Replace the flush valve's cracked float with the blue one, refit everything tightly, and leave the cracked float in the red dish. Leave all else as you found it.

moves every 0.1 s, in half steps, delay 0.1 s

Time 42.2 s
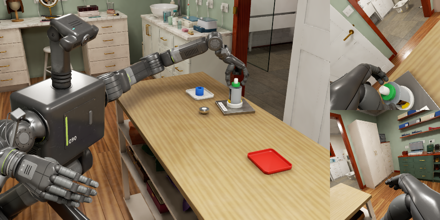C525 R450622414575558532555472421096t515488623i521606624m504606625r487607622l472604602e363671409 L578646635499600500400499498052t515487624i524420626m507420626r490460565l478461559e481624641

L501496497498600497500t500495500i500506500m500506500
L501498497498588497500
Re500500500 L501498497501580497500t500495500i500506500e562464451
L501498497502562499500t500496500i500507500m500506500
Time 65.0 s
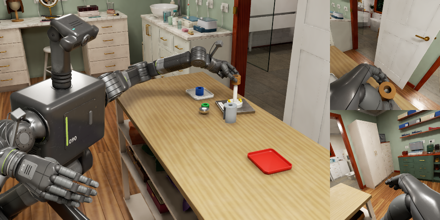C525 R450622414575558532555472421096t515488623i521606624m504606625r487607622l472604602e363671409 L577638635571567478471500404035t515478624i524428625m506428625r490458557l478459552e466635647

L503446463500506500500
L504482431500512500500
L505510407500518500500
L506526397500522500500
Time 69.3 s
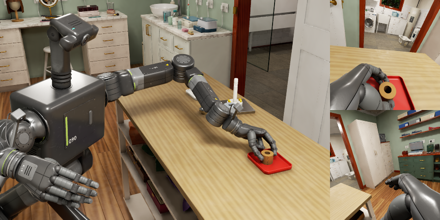C525 R450622414575558532555472421096t515488623i521606624m504606625r487607622l472604602e363671409 L585671516534567434411500454038t515480624i524426625m506426625r490458556l478458551e515618604

Lt500506500i500495500m500495500r500501502l500501501
Lt500511500i500489500m500489500r500503503
Li500491500m500491500r500502506l501502505
Ll501501504
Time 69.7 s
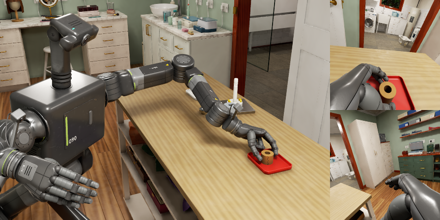C525 R450622414575558532555472421096t515488623i521606624m504606625r487607622l472604602e363671409 L585671516534567434411500454054t515487625i524418626m506418625r490460558l478459552e515618605

Ll501502504
L497492507t500501500r500500502l501502503
L490484518r500500502l501501503
L482472531r500500502l500500502
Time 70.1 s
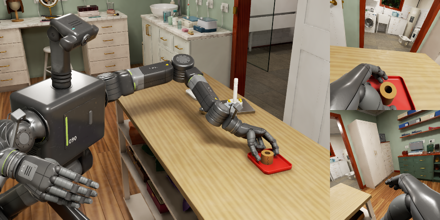C525 R450622413575558532555472421096t515488623i521606624m504606625r487607622l472604602e363671409 L584670517534567434411500454062t515491625i524415626m506415625r490460563l479462557e514618605

L476460544r500500502
L470456554500498500500t500501500i500499500m500499500r500500502l500499501
L469460563500494500500
L466466574500490500500
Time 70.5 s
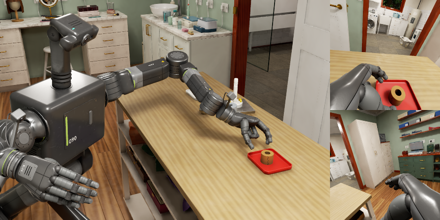C525 R450622414575558532555472421096t515488623i521606624m504606625r487607622l472604602e363671409 L579663527535567434412500453062t515492625i524414626m506414625r490460565l479461559e509617615

L464472589500484500500l500500501
L463476599500478500500
L461478603500476500500
L461478603500476500500
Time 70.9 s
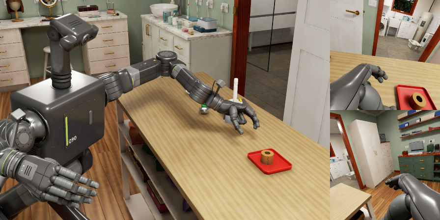C525 R450622414575558532555472421096t515488623i521606624m504606625r487607622l472604602e363671409 L572657546543567439419500442063t515492625i524414626m506414625r490460566l479461560e498619628

L463478602500476500500
L463478602501476502500
L463478602501476502500e422538542
L463478602500476500500e423546535
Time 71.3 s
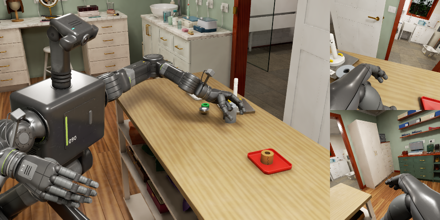C525 R450622414575558532555472421096t515488623i521606624m504606625r487607622l472604602e363671409 L565653568553567448430500428063t515492625i524414626m506414625r490460566l479461560e483625640

L462480600500476500500e424548529
L463478602500476500500
L463484602500476500500
L464488603500476500500
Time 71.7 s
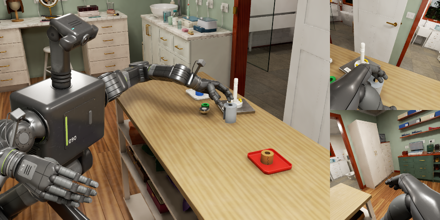C525 R450622414575558532555472421096t515488623i521606624m504606625r487607622l472604602e363671409 L557648590561567458444500417063t515492625i524414626m506414625r490460566l479461560e466635647

L463494602502476499500
L463502602503474501500e429534504
L463510602501474502500e431536499
L464516601500476500500e429532496
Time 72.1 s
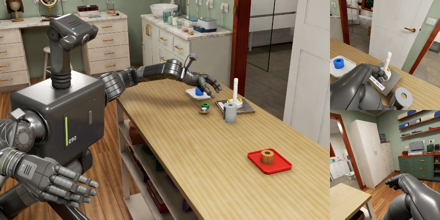C525 R449622414575558532555472421096t515488623i521606624m504606625r487607622l472604602e363671409 L551648610567567468457500410063t515492625i524414626m506414625r490460566l479461560e450642650

L464518601500476500500e432524493
L464522601500476500500e437520490
L466522600500476500500e439522489
L464524601500474500500
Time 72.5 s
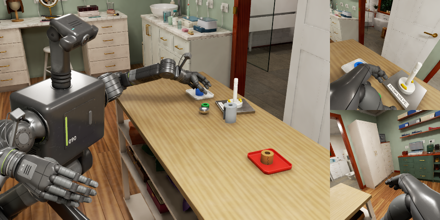C525 R449622414575558532555472421096t515488623i521606624m504606625r487607622l472604602e363671409 L542652635572567481476500403063t515492625i524414626m506414625r490460566l479461560e436648649

L466522600502474499500
L466522600502476499500
L465520598500476500500
L465520598501476502500e472510489
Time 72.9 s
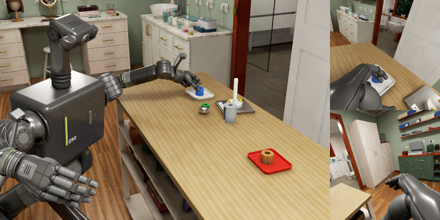C525 R449622414575558532555472421096t515488623i521606624m504606625r487607622l472604602e363671409 L536657654574566493491500400063t515492625i524414626m506414625r490460566l479461560e425651646

L467520594501476502500e480510491
L473518581500480500500e486510492
L481512559500484500500
L488506536
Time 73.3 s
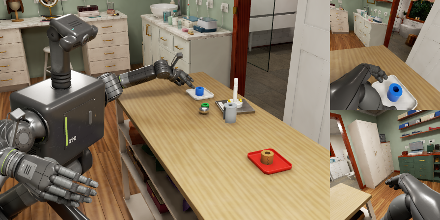C525 R449622414575558532555472421096t515488623i521606624m504606625r487607622l472604602e363671409 L529662676574567506508500400063t515492625i524414626m506414625r490460566l479461560e420653644

L494502513502496499500
L500500500
hold
hold
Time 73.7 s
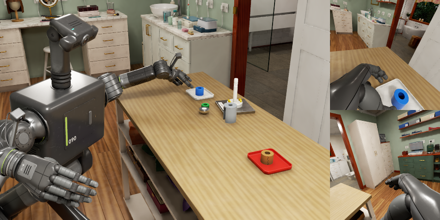C525 R449622414575558532555472421096t515488623i521606624m504606625r487607622l472604602e363671409 L527662679574566509511500401063t515492625i524414626m506414625r490460566l479461560e419653644

hold
hold
L502498496
L504498495
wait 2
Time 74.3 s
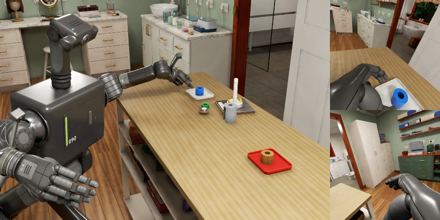C525 R449622414575558532555472421096t515488623i521606624m504606625r487607622l472604602e363671409 L528662679574566509511500401063t515492625i524414626m506414625r490460566l479461560e419653644

hold
L511504495t500497500i500503500m500504500
L521512492499500503500t500496500i500504500m500505500
L529518493t500495500i500505500
L531520497t500497500i500501500m500501500
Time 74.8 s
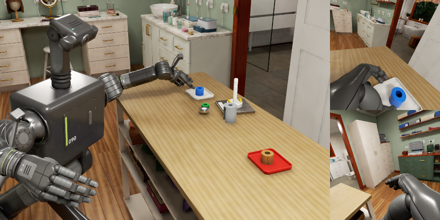C525 R449622414575558532555472421096t515488623i521606624m504606625r487607622l472604602e363671409 L530664678574567508511500401059t515490625i524416626m506417625r490460566l479461560e421653645

L531520500t500493500i499503500m500503500r500499498l500500498
L529518501t500500499i500501500m500501500r500499500l501500500
L527518502t500496500i500504500m500503500r500500499l500500499
L523514502t500499500m500502500r500500501l500500501
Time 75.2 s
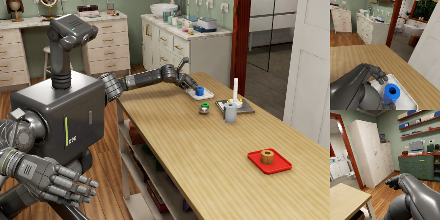C525 R449622414575558532555472421096t515488623i521606624m504606625r487607622l472604602e363671409 L536668678573567508511500401050t515485624i524419626m506420625r490459565l479461559e427654646

L514508500t500496500i500505500m500505500
L506504498t500496500i500506500m500505500r500500501
Lt500496500m500505500
Lt500496500i500506500m500505500
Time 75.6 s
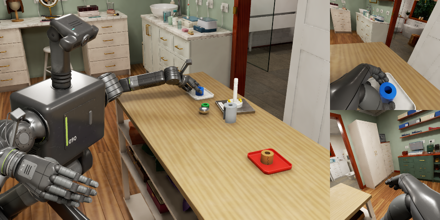C525 R450622414575558532555472421096t515488623i521606624m504606625r487607622l472604602e363671409 L539671678573567508511500401043t515482624i524424626m506424625r490459566l478461560e429654646

Lt500496500i500506500m500505500
Lt500501500i500506500m501500500
Lt500497500i500501500m500501500
L502498499t500492499i499502499m500502499r500500499l501500499
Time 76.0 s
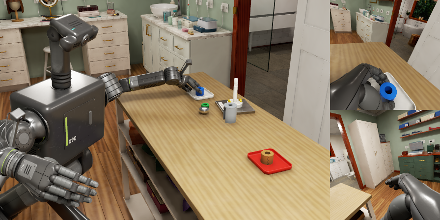C525 R449622414575558532555472421096t515488623i521606624m504606625r487607622l472604602e363671409 L539671678573567508511500401037t515481625i524430626m506428626r490460566l478461560e429654646

Lt501487498i499504499m499505499r500500497l501500497
Li499505498m500505498
Lt501487497i499507498m500507498r500500497
Lt501488498r500500497l501500497
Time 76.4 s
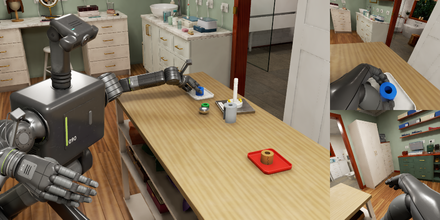C525 R449622414575558532555472421096t515488623i521606624m504606625r487607622l472604602e363671409 L539671678573567508511500401036t515480624i524429626m506428625r490460564l479461557e429654646

L501496497
L502482496r500500497
L504468495r500500497l500500498
L508450490500504500500
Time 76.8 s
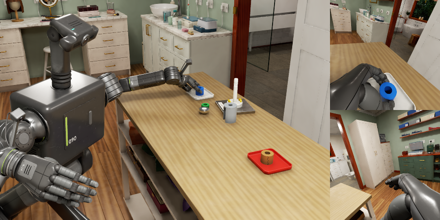C525 R449622414575558532555472421096t515488623i521606624m504606625r487607622l472604602e363671409 L539670678573567508511500401035t515480624i523430625m507429625r490460561l480461555e430653646

L515438483500506500500
L527424471500510500500r500499498l500499498e530482510
L535416461502512499500
L537412458502514499500
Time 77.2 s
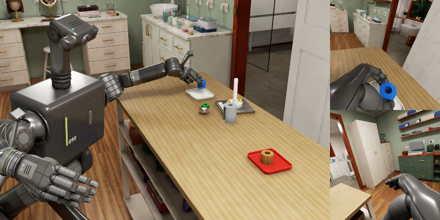C525 R449622414575558532555472421096t515488623i521606624m504606625r487607622l472604602e363671409 L542657675574567505507500400035t515480624i523430625m507429625r491460558l479461553e434650648

L539414457500514500500t500487498r499499499l500499499
L539412457500514500500
L539412457500516500500
L542418454500516500500i500506499r500498499l500499500e562474501
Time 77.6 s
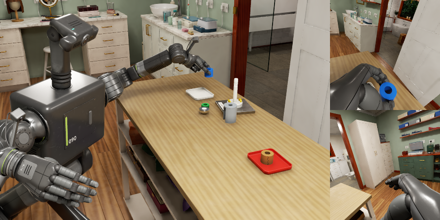C525 R450622414575558532555472421096t515488623i521606624m504606625r487607622l472604602e363671409 L550639666574567498497500400035t515480625i523430625m507429625r490459557l479459551e444643650

L548426448500516500500
L557444438502516499500
L564464429502516499500
L566488425499516498500
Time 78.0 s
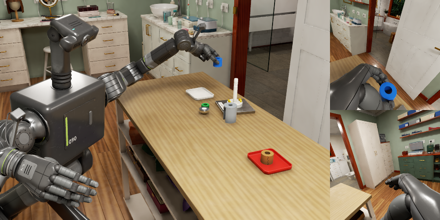C525 R450622414575558532555472421096t515488623i521606624m504606625r487607622l472604602e363671409 L560624655573567489485500401035t515480625i524430625m507429625r490457556l478458551e457637650

L566506425499516498500
L560522434500512500500
L552530443500510500500
L531532464
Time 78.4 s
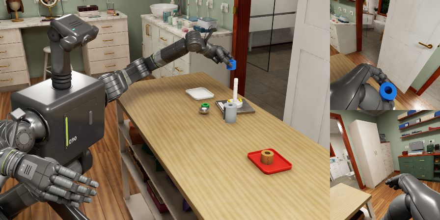C525 R450622414575558532555472421096t515488623i521606624m504606625r487607622l472604602e363671409 L572624641572567482475500403035t515480625i524430625m507429625r490457556l478458551e467631648

L513532483502504499500
L502518496
hold
L499498498
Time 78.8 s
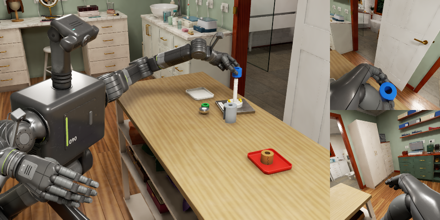C525 R450622414575558532555472421096t515488623i521606624m504606625r487607622l472604602e363671409 L577631635572567479471501404035t515480625i524430625m507429625r490457556l478458551e468630647

hold
L499498498498500501500
L500502500
L500504500
L500508500
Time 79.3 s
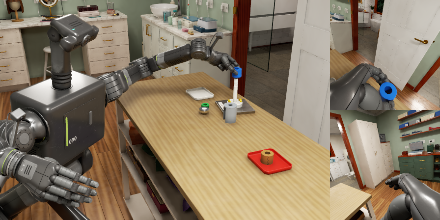C525 R450622414575558532555472421096t515488623i521606624m504606625r487607622l472604602e363671409 L577632635571567478471500404035t515480625i524430625m507429625r490457556l478458551e468630647

L499508498
L499508498t502487497m499505499e499506498
L499508498e501508497
L499508498
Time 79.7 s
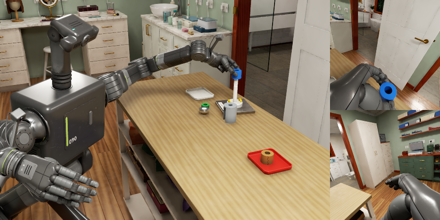C525 R450622414575558532555472421096t515488623i521606624m504606625r487607622l472604602e363671409 L577633635571567478471500404035t515480625i524430625m507429625r490457556l478458551e467631647

L499506498
L499508498
L502508499
L502508499
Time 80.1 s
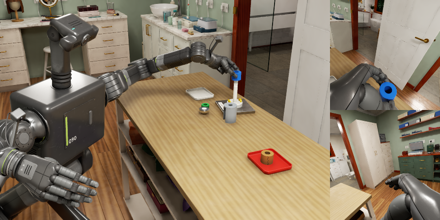C525 R450622414575558532555472421096t515488623i521606624m504606625r487607622l472604602e363671409 L577636635571567478471500404035t516479624i524430625m506428625r490457556l478458551e466632648

L501508497
hold
L499500498
hold
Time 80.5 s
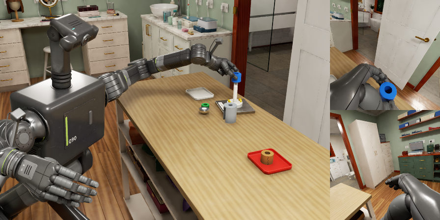C525 R450622414575558532555472421096t515488623i521606624m504606625r487607622l472604602e363671409 L577637635571567478471500404035t516479624i524430625m506428625r490457556l478458551e466632648

hold
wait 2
Lt500488498i499507499m500506499
L499498498
hold
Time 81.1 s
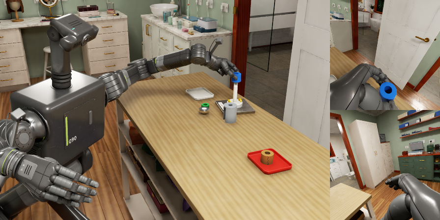C525 R450622414575558532555472421096t515488623i521606624m504606625r487607622l472604602e363671409 L577637635571567478471500404035t515479624i524430625m506428626r490457556l478458551e466632648

hold
hold
L501514497
L501532497
L499550498
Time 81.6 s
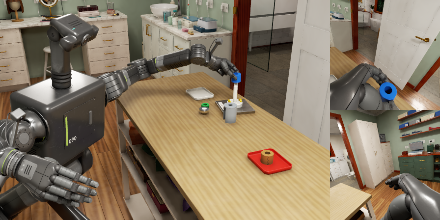C525 R450622414575558532555472421096t515488623i521606624m504606625r487607622l472604602e363671409 L577639635571567478471500404035t515480624i524430626m506429626r490457556l478458551e465632648

L499558498
L499566498
L501566497
L501560497e493506500
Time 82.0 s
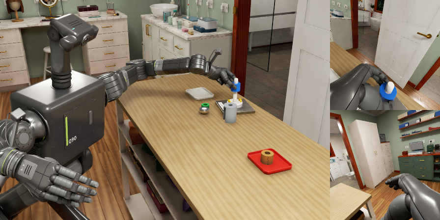C525 R450622414575558532555472421096t515488623i521606624m504606625r487607622l472604602e363671409 L577649635571567478471500404035t515480624i524430626m506429626r490457556l478458551e463633649

L499550498t500490498i499505499m500504498e497508499
L499534498t500497500i500502500m500502500
L499522498t500501500i500499500m500499500
Lt500501500i500499500m500499500
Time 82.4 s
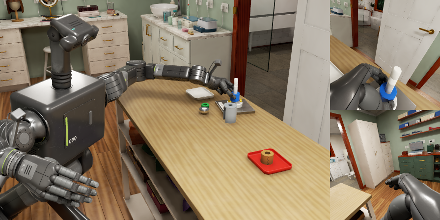C525 R450622414575558532555472421096t515488623i521606624m504606625r487607622l472604602e363671409 L577661635571567478471500404036t515480624i524430626m506428625r490457556l478458551e462634649

L499502498t500502500i500498500m500498500
Lt500502500i500497500m500497500
Lt500505500i500493500m500494500r500501501l500501501
L502498499t500510500i500488500m500489500r500501502
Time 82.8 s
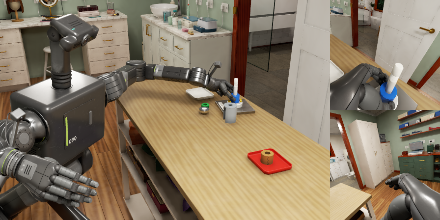C525 R450622414575558532555472421096t515488623i521606624m504606625r487607622l472604602e363671409 L577663635571567478471500404041t515482624i524427626m506426626r490457556l478458551e462633649

Li500489500m500490500r500502506l501502505
Lr500501504l501501504
Lt500502500r500503504
Lr500501505l501501503
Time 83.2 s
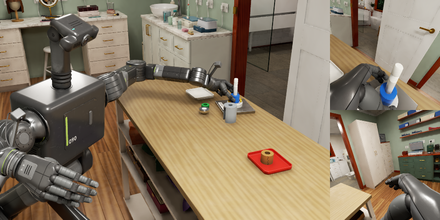C525 R450622414575558532555472421096t515488623i521606624m504606625r487607622l472604602e363671409 L577663635571567478471500404062t515492624i524415626m506415626r490459561l479460555e462633649

L491490501
L479482504l500501503
L465470508
L454462510t500502500i500498500m500498500r500500501
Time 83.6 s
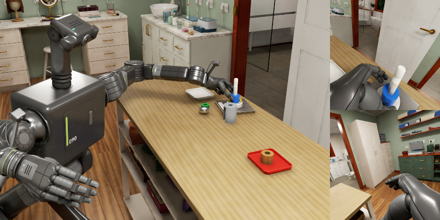C525 R450622414575558532555472421096t515488623i521606624m504606625r487607622l472604602e363671409 L575662636571567479472500404063t515492624i524415626m506414626r490460565l479461558e460634649

L449460502500498500500t500508500i500492500m500492500
L448466485500496500500
L458478453499494498500e486510500
L467490422501490497500e515502498
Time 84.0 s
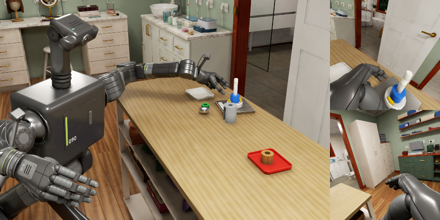C525 R449622414575558532555472421096t515488623i521606624m504606625r487607622l472604602e363671409 L564654636572567479473500404075t515498625i524408626m506408626r490460566l478461559e451636651

L473496401500488496500e539492494
L474500396500488496500e552482493
L476504399500488496500e564480488
L477508408501488497500
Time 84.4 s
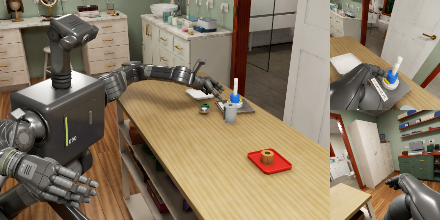C525 R450622414575558532555472421096t515488623i521606624m504606625r487607622l472604602e363671409 L557653616576564486482500402078t515500624i524407626m506407626r490460566l479461559e457635650

L482512431499492498500
L488518455499494498500
L495512477
L499504491
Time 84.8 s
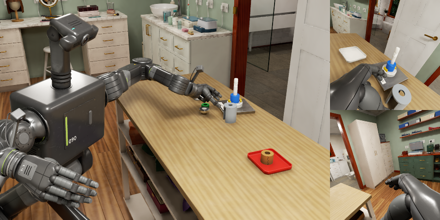C525 R450622414575558532555472421096t515488623i521606624m504606625r487607622l472604602e363671409 L553656603578562491488500401078t515500624i524407626m506407626r490460566l479461559e469631647

hold
hold
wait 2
L511506498t500496500i500502500m500504500
L521514496i500503500
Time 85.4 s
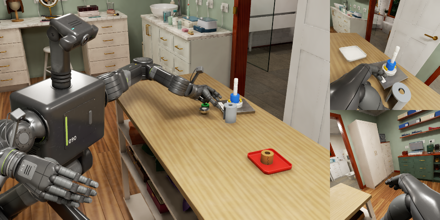C525 R450622414575558532555472421096t515488623i521606624m504606625r487607622l472604602e363671409 L553656603577562490488500401078t515500624i524407626m506407626r490460566l479461559e470630646

L532520494t500496500m500504500
L537522495t500497500i500503500
L536522496i500499499
L530520495t500493500i500501500m500504499r500499498l500499499
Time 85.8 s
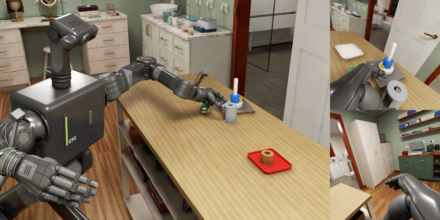C525 R450622414575558532555472421096t515488623i521606624m504606625r487607622l472604602e363671409 L558659602577562490488500401071t515496624i524410626m506411626r490460566l479461559e474628645

L526516496t500501500i500499500m500500499r500499500l500500501
L521512496t500496500i500503500m500503499r500500499l501500500
L515506498t500499500i500501500m500502500r500500501l501500501
L508502497t500496500i500504500m500505501
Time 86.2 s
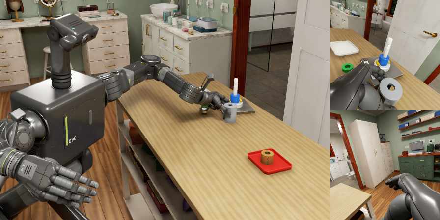C525 R450622414575558532555472421096t515488623i521606624m504606625r487607622l472604602e363671409 L564664602577562490488500401067t515493625i524410626m506413625r490459565l478461559e479627643

Lt500496500i500505500m500505501
Lt500496500i500504500m500505500
Lt500496500i500504500m500505500
Lt500496500i500505500m500505500
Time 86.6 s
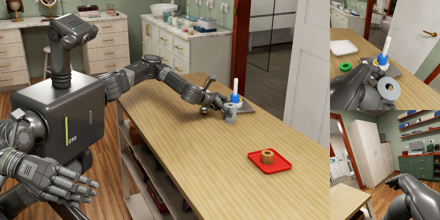C525 R450622414575558532555472421096t515488623i521606624m504606625r487607622l472604602e363671409 L566665601577563490488500401056t515488625i524416626m506419625r490459566l479461559e480627642

Lt500501500m500500499
Li500505500m500499500
Li500505500
Lt500498500i500501500m500501500
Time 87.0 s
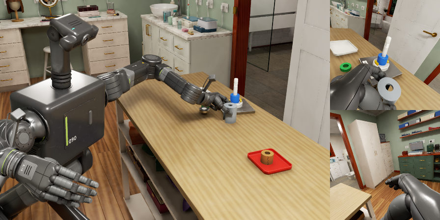C525 R450622414575558532555472421096t515488623i521606624m504606625r487607622l472604602e363671409 L566665601577563490488500401055t515490625i524420626m506419625r490459566l479461559e480627642

Lt501492499i500501499m500504499r500500499l500500499
Lt501487499i499503499m500506499r500500497l500500497
L500496500i499505499
L500482500t500488499i499507500m500507499r500500497
L501464502r500500497l501499498
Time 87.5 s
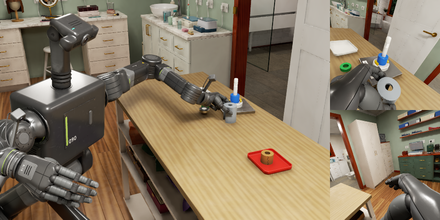C525 R450622414575558532555472421096t515488623i521606624m504606625r487607622l472604602e363671409 L566664602577563490488500401052t515487624i524420625m506420625r490459564l479461557e480627642

L502442506l501499498
L503424512t501488499r500500497l501499498
L506406517r500500497l500500498
L508396523
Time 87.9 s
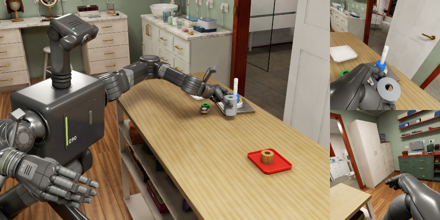C525 R450622414575558532555472421096t515488623i521606624m504606625r487607622l472604602e363671409 L566653603577563490488500401052t515487624i524421626m506421625r490459561l479460555e478627643

L509392525r499499497l500500498
L511392529
L516398540
L520412558r500499499l500499499
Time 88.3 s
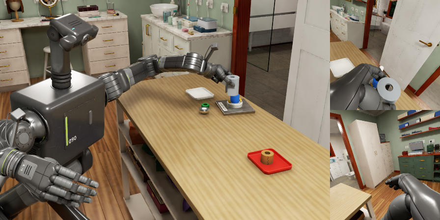C525 R450622414575558532555472421096t515488623i521606624m504606625r487607622l472604602e363671409 L568632608577563490488500401052t515488624i524421626m506421625r490459557l479460552e478626643

L526442578e492508505
L530470592e484516508
L531500589r500499499l500499499e479520508
Re502498499 L527522576e478520509
